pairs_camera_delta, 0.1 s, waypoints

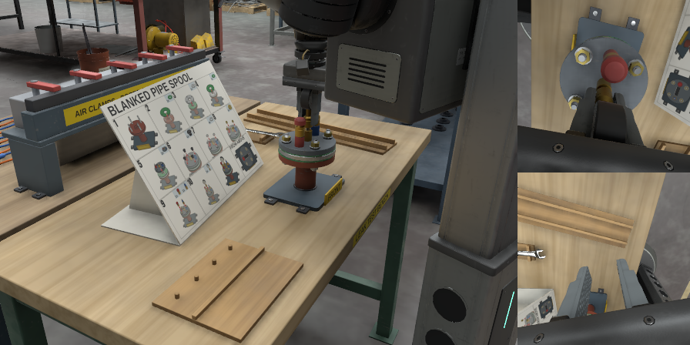R 304 -378 1329, 0 91 42, 99 6 -13, 32. L 111 -121 1107, 0 91 42, -87 -21 45, 20. Base. Camera 541, 0 -91 -42

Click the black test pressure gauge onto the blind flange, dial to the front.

R: position x=+1 y=+0 z=+0 rotation rx=-0.1 ry=+0.4 rz=+0.0 | L: position x=+0 y=+19 z=+8 grip=-20 | base forward=+0 left=+0 turn_left=-0.1
